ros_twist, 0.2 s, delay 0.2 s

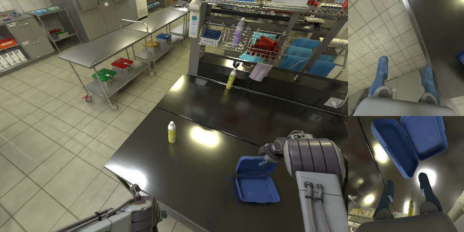R 370 -535 269, 17 -9 -98, -78 60 -19, 52. L 311 23 334, 0 0 -100, 0 -100 0, 72. Base. Camera 234 -27 912, 62 -23 -75, -35 -94 0

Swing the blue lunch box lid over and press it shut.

right_twist: {linear: {x: 0.024, y: -0.072, z: -0.057}, angular: {x: -0.11, y: -0.06, z: 0.34}}
right_gripper: {position: 0.052}
left_twist: {linear: {x: 0.000, y: 0.000, z: 0.000}, angular: {x: 0.00, y: 0.00, z: 0.00}}
left_gripper: {position: 0.072}
cmd_vel: {linear: {x: 0.000, y: 0.000}, angular: {z: 0.00}}
